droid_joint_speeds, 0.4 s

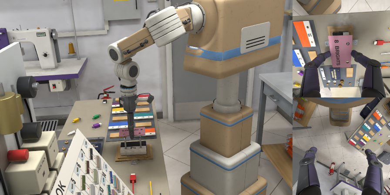R joints 149 -16 -129 51 63 106 -157, 283 30 527, 0 0 -100, 0 100 0, 126, tips 0 -74 146, 0 74 147. L joints 80 135 -108 131 -65 -10 46, 16 533 99, 0 0 -100, -81 58 0, 50, tips 0 33 146, 0 -34 146. Torso joints 612. Base. Camera -804 1058 623, 75 -55 -38, -61 -79 -6

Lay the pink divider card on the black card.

[0.00, 0.00, 0.00, 0.00, 0.00, 0.00, 0.00, 0.00, 0.000, 0.000, 0.000, 0.000, 0.000, 0.000, 0.04, -0.03, -0.11, -0.05, 0.06, -0.05, -0.04, 0.72, 0.000, 0.000, 0.000, 0.000, 0.000, 0.000, 0.000, 0.000, 0.000, 0.000]
